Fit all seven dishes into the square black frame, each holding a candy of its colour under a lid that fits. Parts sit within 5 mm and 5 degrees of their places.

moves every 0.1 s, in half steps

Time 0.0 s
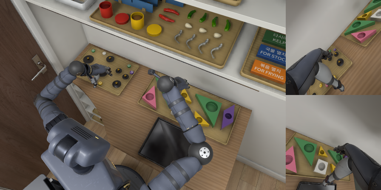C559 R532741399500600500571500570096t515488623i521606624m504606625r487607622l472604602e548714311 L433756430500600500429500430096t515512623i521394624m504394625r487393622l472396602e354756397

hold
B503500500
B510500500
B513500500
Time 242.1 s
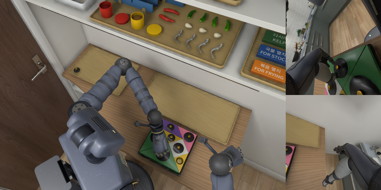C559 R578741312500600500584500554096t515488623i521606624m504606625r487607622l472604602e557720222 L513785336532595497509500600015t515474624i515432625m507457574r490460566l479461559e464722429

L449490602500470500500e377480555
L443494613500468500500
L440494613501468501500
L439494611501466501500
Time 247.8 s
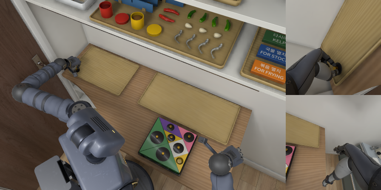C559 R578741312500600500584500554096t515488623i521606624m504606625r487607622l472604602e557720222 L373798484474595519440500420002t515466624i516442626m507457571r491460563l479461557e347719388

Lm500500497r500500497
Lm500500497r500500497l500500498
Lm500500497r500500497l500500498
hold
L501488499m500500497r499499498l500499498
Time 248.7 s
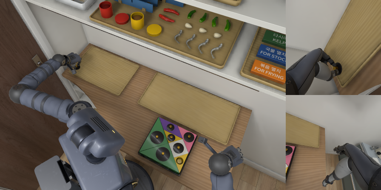C559 R578741312500600500584500554096t515488623i521606624m504606625r487607622l472604602e557720222 L379786483476595522433500426003t515467625i516442626m507456563r490459557l478459551e346717385

L589470476500552500500m500500502l500500501
L608482467500562500500t501493498r500499502l500501502
L616484458500564500500t501491497i501508497r500500501
L618484451500564500500t501490497i501509497l501500500
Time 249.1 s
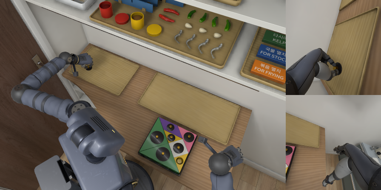C559 R578741312500600500584500554096t515488623i521606624m504606625r487607622l472604602e557720222 L403782475488594530407500464002t515466624i516442626m507456565r490458559l478460553e346720387

L618486445499562499500t501490497i501510497m500499499r500500498l500499499
L613488441499558499500t502489497i502512496m500499498l500499498e515518533
L611490436499554499500t501488496i502513495r499499498e517514534
L609490431500550500500e518510535
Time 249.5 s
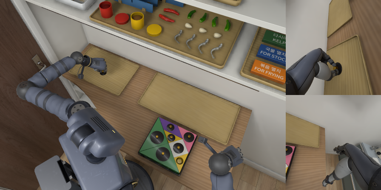C559 R578741312500600500584500554096t515488623i521606624m504606625r487607622l472604602e557720222 L428779462502595532400500506002t515466624i516443626m507455564r490457557l478459551e349723393

L605492427500548500500i502512496
L601494423499544499500t501491498i501508498
L599496418499540499500t501492498i501507498
L599496416499538499500t501491498i501509497
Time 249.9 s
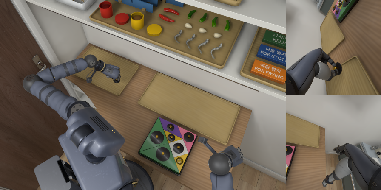C559 R578741312500600500584500554096t515488623i521606624m504606625r487607622l472604602e557719222 L451778445512595530407500538003t515466624i516442626m507455563r489457556l478459551e355722403

L595496414499536499500t501492498i501508497e541496555
L591498410500532500500t501494498i501506498m500500501r500501501l501500501e548500557
L590498409500530500500m500501502r500501502l501501502e559498563
L588498404499528499500
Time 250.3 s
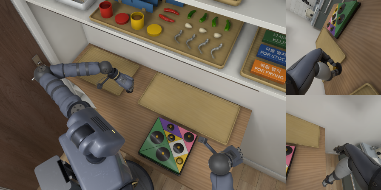C559 R578741312500600500584500554096t515488623i521606624m504606625r487607622l472604602e557720222 L471778425519595526419500559003t515467624i516442626m507456565r490458558l478459553e365721416

L585500401499524499500t501492498i501507498
L584500400500522500500t501493498m499500501
L580502399500520500500t501492498i501508498
L578504397499518499500t501493498i501507498
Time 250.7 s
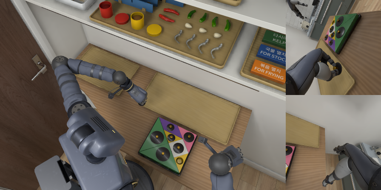C559 R578741312500600500584500554096t515488623i521606624m504606625r487607622l472604602e557720222 L490778403522595523430499571002t515467624i516442626m506456566r490458558l478459553e385720430

L575504394499518499500t501492498i501508497e627496552
L574502393499516499500t501491498i501509497m500499499r500500499l500499499e641492540
L573504391501512499500t502490497i502510496m500499498r500499498
L571506390501510499500t502488497i502511497l500499498
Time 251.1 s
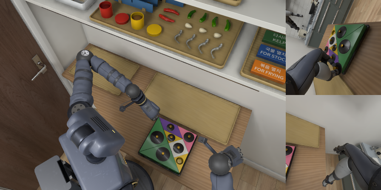C559 R578741312500600500584500554096t515488623i521606624m504606625r487607622l472604602e557720222 L506779379525595521438499579003t515467624i516442625m506455565r490458557l478459552e416719439

L570504389499510499500t502487496i502512496m500500498
L567506389499510499500
L566506387499508499500t501488496r500500499e650520461
L564506386499506499500e643516448
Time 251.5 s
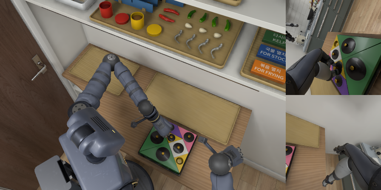C559 R578741312500600500584500554096t515488623i521606624m504606625r487607622l472604602e557720222 L521780355526595518443500582002t515466624i516442626m506455563r490457556l478458551e450723435

L561508386500504500500
L559508389500504500500
L556506394
L546506410
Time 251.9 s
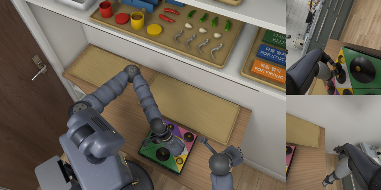C559 R578741312500600500584500554096t515488623i521606624m504606625r487607622l472604602e557720222 L534782331526595518445499584002t515466624i516442626m506455563r490457556l478458551e477728419

L533504431
L520502461
L507500484t501490497i502511496
Lt500493499i501507498
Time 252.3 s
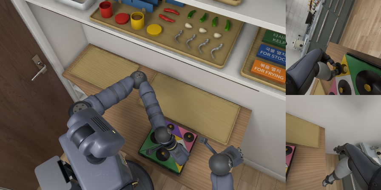C559 R578741312500600500584500554096t515488623i521606624m504606625r487607622l472604602e557720222 L537783323527595518445500584002t515466624i516442626m506455563r490457556l478458551e485730410

L499500501499502499500t501495499i501506498m500500501r500500501l501500501
Lt501494498m500501502r500501502l501501502
Lm500501503r500501503
L500512500
